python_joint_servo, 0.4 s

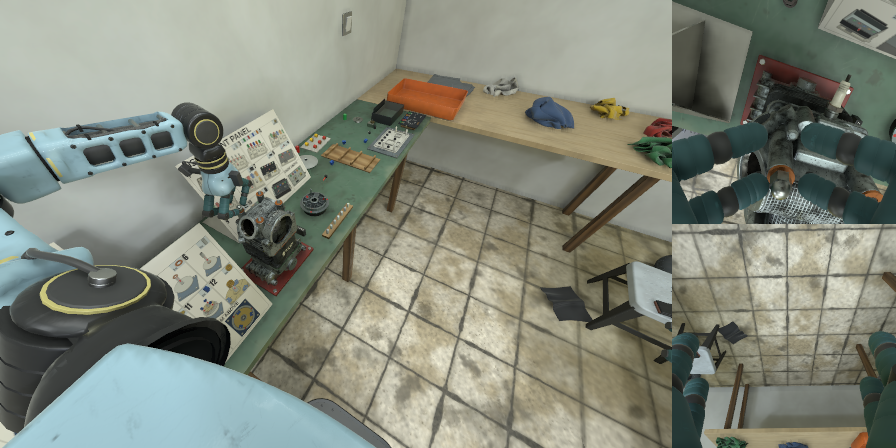R joints -13 92 31 128 90 -87 -51, 419 -340 1137, 34 0 -94, 0 100 0, 112, tips 19 -66 131, 19 66 131, -19 66 131, -19 -66 131. L joints 52 102 -59 111 94 -81 -150, 356 482 1021, 0 0 -100, 95 33 0, 18, tips 19 17 109, 19 -17 109, -19 -17 109, -19 17 109. Torso joints 768. Base. Head 31 49. Camera 119 41 1465, 56 34 -75, 52 -85 0
right.servo_j([-0.232, 1.597, 0.541, 2.236, 1.567, -1.525, -0.890])
right.gripper.move(0.112)
right.move_thumb(0.019, -0.066, 0.131)
right.move_index(0.019, 0.066, 0.131)
right.move_middle(-0.019, 0.066, 0.131)
right.move_ring(-0.019, -0.066, 0.131)
left.servo_j([0.911, 1.773, -1.038, 1.929, 1.647, -1.422, -2.626])
left.gripper.move(0.018)
left.move_thumb(0.019, 0.017, 0.109)
left.move_index(0.019, -0.017, 0.109)
left.move_middle(-0.019, -0.017, 0.109)
left.move_ring(-0.019, 0.017, 0.109)
torso.move(0.768)
base.move(0.000, 0.000, 0.000)
head.move(0.548, 0.850)

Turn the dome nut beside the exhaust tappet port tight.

right.servo_j([-0.232, 1.599, 0.540, 2.235, 1.567, -1.524, -0.890])
left.servo_j([0.899, 1.794, -1.036, 1.957, 1.655, -1.408, -2.287])
left.move_thumb(0.019, 0.016, 0.109)
